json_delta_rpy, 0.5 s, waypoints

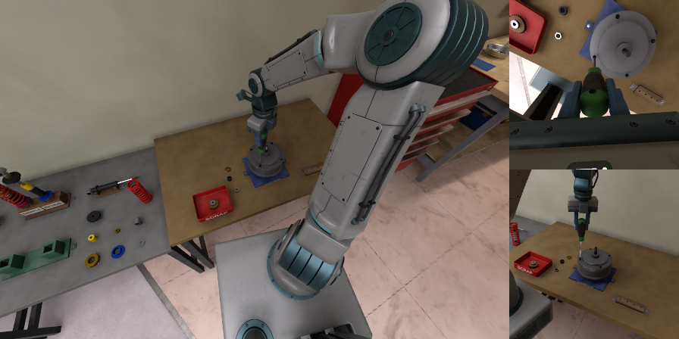R 470 4 270, 0 1 -100, 70 -72 -1, 31. Base. Head -12 55. Camera -7 134 797, 55 -12 -82, -22 -98 0

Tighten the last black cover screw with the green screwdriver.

{"arm": {"position": {"x": -0.2, "y": 0.6, "z": -2.0}, "rotation": {"roll": 0.0, "pitch": 0.0, "yaw": -1.6}, "grip": 0.20}, "head": {"pan": 0.1, "tilt": 0.0}}
